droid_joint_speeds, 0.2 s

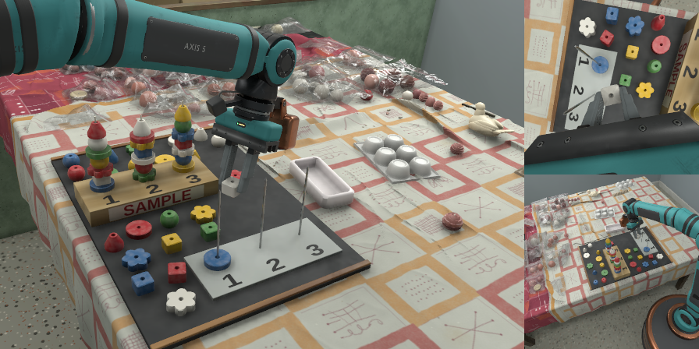R joints -28 8 100 -3 92 -9, 583 269 135, -27 -21 -94, -61 79 0, 29. Camera 337 -487 636, 31 80 -52, 94 -33 7

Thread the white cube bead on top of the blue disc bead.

[-0.05, -0.12, 0.01, -0.21, 0.05, -0.64, 0.81]
